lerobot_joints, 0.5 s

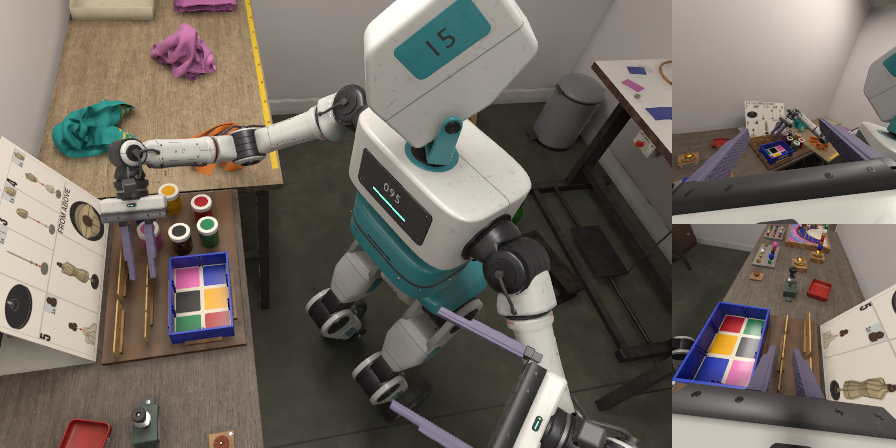R joints 43 35 -13 77 -103 91 -53, 590 -248 94, 28 64 -71, 91 -41 -1, 30. L joints 17 53 43 113 -49 87 -1, 352 295 424, 39 -92 -7, -83 -39 40, 128. Torso joints 314. Base. Camera 646 393 1042, -42 -45 -79, -81 57 10
{"right_j1.pos": 43.0, "right_j2.pos": 35.3, "right_j3.pos": -12.8, "right_j4.pos": 77.3, "right_j5.pos": -102.6, "right_j6.pos": 90.9, "right_j7.pos": -53.4, "right_grip.pos": 24, "left_j1.pos": 17.2, "left_j2.pos": 53.4, "left_j3.pos": 42.8, "left_j4.pos": 113.4, "left_j5.pos": -48.8, "left_j6.pos": 86.8, "left_j7.pos": -0.7, "left_grip.pos": 100, "t1.pos": 313.7, "forward.pos": 0.0, "left.pos": 0.0, "turn_left.pos": 0.0}

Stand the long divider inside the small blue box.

{"right_j1.pos": 42.3, "right_j2.pos": 34.3, "right_j3.pos": -13.7, "right_j4.pos": 76.8, "right_j5.pos": -103.6, "right_j6.pos": 89.0, "right_j7.pos": -53.9, "right_grip.pos": 24, "left_j1.pos": 17.2, "left_j2.pos": 53.4, "left_j3.pos": 42.8, "left_j4.pos": 113.4, "left_j5.pos": -48.7, "left_j6.pos": 86.8, "left_j7.pos": -0.7, "left_grip.pos": 100, "t1.pos": 313.8, "forward.pos": -0.2, "left.pos": 0.0, "turn_left.pos": 0.0}
